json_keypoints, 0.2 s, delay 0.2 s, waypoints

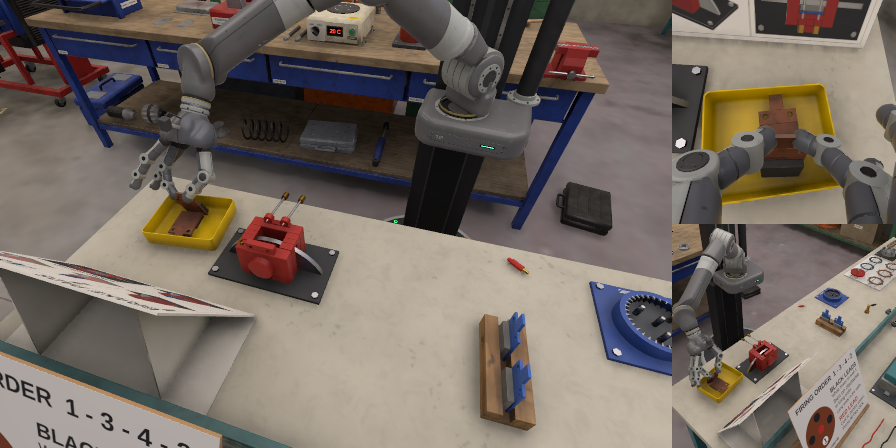R 614 -529 94, 63 1 -78, 7 -100 4, 13, tips 0 -18 175, 30 94 176, 0 18 178, -30 94 177. Base. Camera 1037 27 610, -64 -27 -72, -38 92 0
{"arm": {"points": [538.0, -530.5, 187.4, 612.6, -512.9, 93.7, 615.0, -545.5, 95.1], "thumb": [0.0, -18.3, 174.7], "index": [30.3, 94.0, 175.8], "middle": [0.0, 17.8, 177.6], "ring": [-30.3, 94.2, 176.7]}, "base": [0.0, 0.0, 0.000]}

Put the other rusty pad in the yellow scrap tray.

{"arm": {"points": [589.4, -525.8, 152.3, 636.8, -517.3, 42.0, 638.4, -537.2, 42.9], "thumb": [0.0, 6.5, 162.9], "index": [30.3, 94.8, 175.6], "middle": [0.0, -20.9, 155.7], "ring": [-30.3, 94.1, 176.8]}, "base": [-0.2, 0.0, -0.001]}
